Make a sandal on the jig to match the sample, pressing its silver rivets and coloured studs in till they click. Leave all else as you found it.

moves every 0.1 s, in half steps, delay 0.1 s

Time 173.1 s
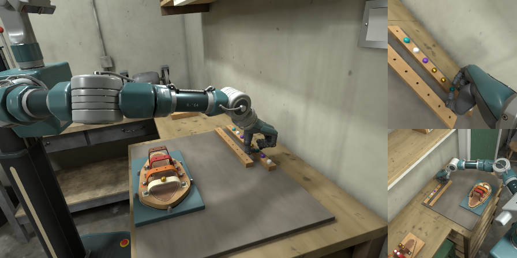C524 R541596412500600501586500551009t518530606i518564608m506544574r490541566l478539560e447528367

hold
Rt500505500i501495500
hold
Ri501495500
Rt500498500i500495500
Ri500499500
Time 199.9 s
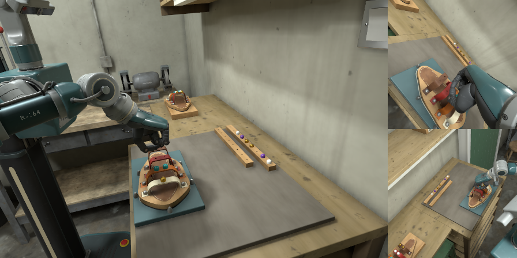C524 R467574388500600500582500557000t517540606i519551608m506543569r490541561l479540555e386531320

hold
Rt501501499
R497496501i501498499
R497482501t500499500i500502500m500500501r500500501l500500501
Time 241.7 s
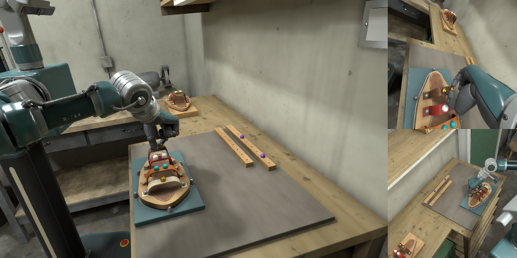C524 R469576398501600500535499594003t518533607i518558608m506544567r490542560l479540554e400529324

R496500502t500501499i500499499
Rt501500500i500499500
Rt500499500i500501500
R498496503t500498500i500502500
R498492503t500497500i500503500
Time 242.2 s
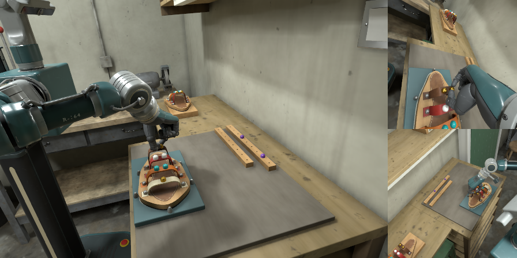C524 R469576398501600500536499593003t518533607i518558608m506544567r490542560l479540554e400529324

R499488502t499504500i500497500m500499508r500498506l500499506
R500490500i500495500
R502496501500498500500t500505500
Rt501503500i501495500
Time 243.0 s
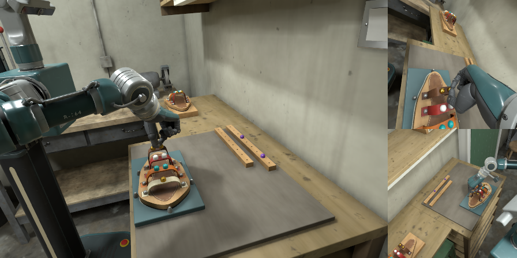C524 R469575398501600501535499594000t518538607i519552608m506543574r490540566l479539560e401528324

Rt500505499
R497504501t500505497i501494497m500500499
R497512501t503515490i504484489m500500497r500501498l500500498
R497518501t505524481i506477480r500500497l501500497
R497522501t505526478i506476478m500500497r500500497
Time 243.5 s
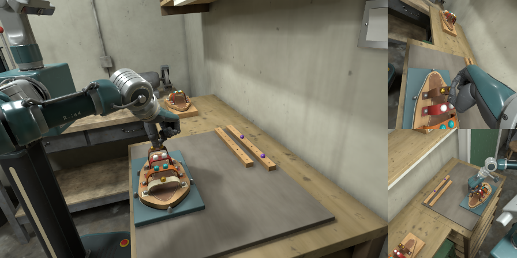C524 R469575398501600501535499594000t517541606i519551607m506543573r490540565l478539559e400529324

R497528501t505526479i506476479m500500497r500500497l501501497
R497532501m500500497r500500497
R497532501m500500497r500500497l500500498
Ri506476480m500500497r500500497l500500498
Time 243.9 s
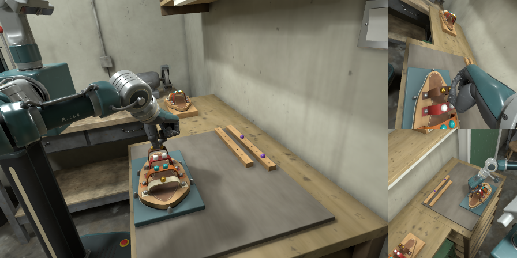C524 R469576398502600501535498594000t517541605i520551606m507544569r490540561l479540555e400529324

Rm500500497l500500498
Rm500500497r500501497l500501498
R497528501t505525481i506476481
R497512501t504518488i504483488m500500501r500500501l500500501
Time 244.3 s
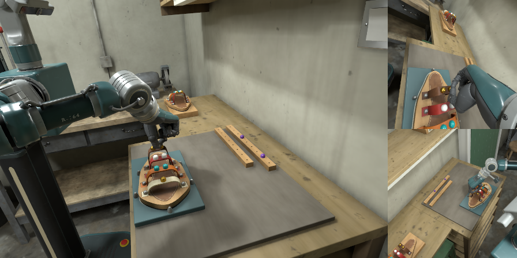C524 R469576398502600501535498594000t517541604i520551606m507544565r490541558l478541553e400529324

R497494501t501502499i500499498m500498504l501499504
R497490501t500490502i498511501m500500506r500500505l500499503
R496488502t500497502i499505502r500500504l501498504
R495480504t500492501i499508502m500500504
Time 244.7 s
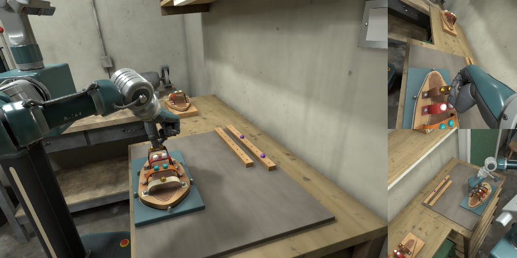C524 R469575398500600500535499594000t518537606i519557606m507543570r490540561l479540556e400529324

R497466501t500490500i499510501m500500502r500500502l500499502
R504450493t499485501i498515500m500500502r500500502l500500502
R511438483t498484502i498516500m499501502r500500502e501478503
R521440469t498486503i498513503r500500502e507482504
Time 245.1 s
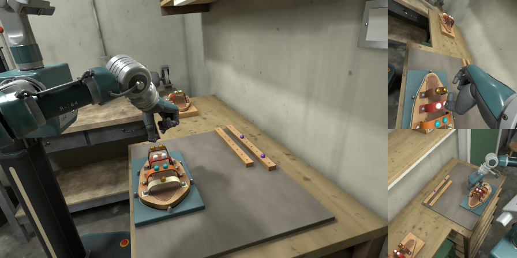C524 R470566396501600500535499594017t517524607i517570608m507543573r490540564l479538559e400528324

R530450455e507486504
R536466447e511494505
R538472448t500499500i500501500e513496506
R530480460
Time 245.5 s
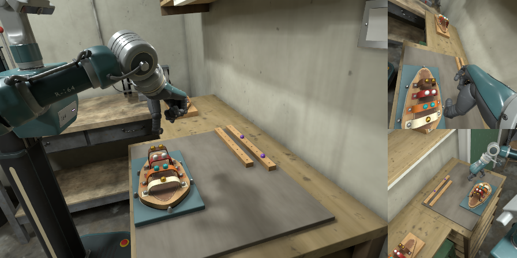C524 R478557386500600501535499594034t515513609i515580611m506544574r490540566l479538559e402524325

R519484472
R508492488
hold
hold
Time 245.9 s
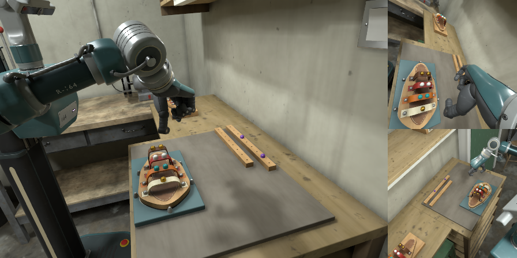C524 R482554381500600500535499594034t516513609i515581611m506544574r490540566l479538559e404523326

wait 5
R497498501
hold
hold
hold
hold
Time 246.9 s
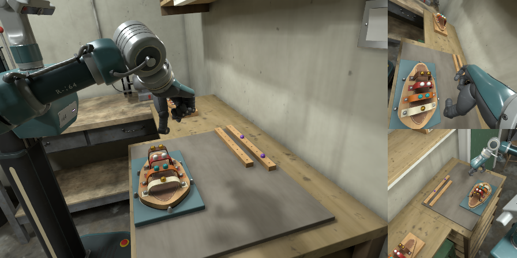C524 R482554380500600500535499594034t516513609i515581611m506544574r490540566l479538559e404523326

hold
hold
hold
hold
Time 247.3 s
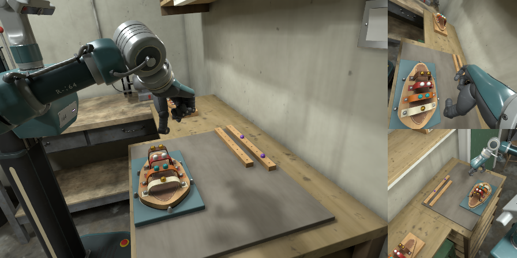C524 R482554380500600500535499594034t516513609i515581611m506544574r490540566l479538559e404523326

hold
hold
hold
hold
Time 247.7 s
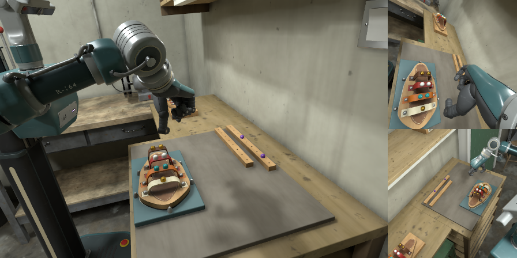C524 R482554380500600500535499594034t516513609i515581611m506544574r490540566l479538559e404523326

done
